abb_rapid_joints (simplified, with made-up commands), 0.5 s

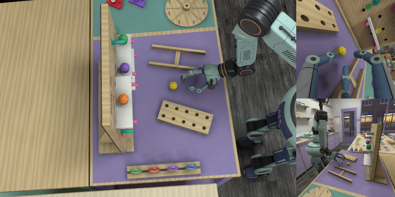R joints 40 56 129 -40 -75 56, 449 -216 65, 91 1 -42, 22 -86 45, 48, tips 0 -32 147, 28 16 147, -27 16 147. Torso joints 302. Base. Camera 573 342 1368, 3 -35 -94, -100 6 -6
MoveAbsJ [40.4,56.5,129.0,-40.0,-75.2,56.1], v10, fine, tool0;
g_MoveTo 47.6;
Set_thumb [0.0,-31.6,146.8];
Set_index [27.9,16.2,146.7];
Set_middle [-27.3,15.8,147.0];
Set_torso [301.7];
Set_base [0.0,0.0,0.0];

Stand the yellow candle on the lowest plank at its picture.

MoveAbsJ [38.7,59.1,127.6,-37.4,-76.7,55.9], v40, fine, tool0;
Set_thumb [0.0,-31.0,146.3];
Set_index [28.0,16.3,146.7];
Set_middle [-27.2,15.7,147.1];
